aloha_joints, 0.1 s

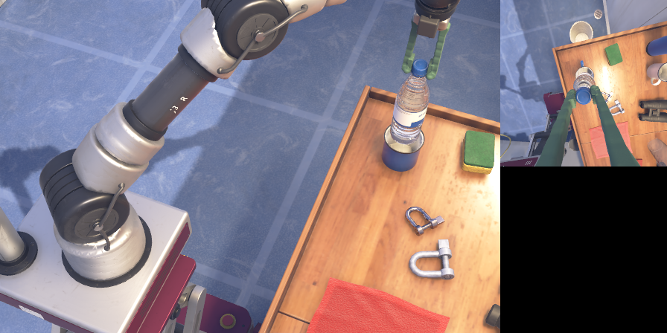R joints 40 44 -6 56 8 76 -45, 542 -435 1212, 8 0 -100, 0 -100 0, 28. Torso joints 324. Camera -364 -514 2154, 50 25 -82, 39 -92 -4
[0.692, 0.767, -0.107, 0.986, 0.147, 1.328, -0.793, 0.29, 0.324]

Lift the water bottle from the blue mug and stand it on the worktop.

[0.712, 0.674, -0.109, 1.155, 0.144, 1.255, -0.830, 0.00, 0.324]
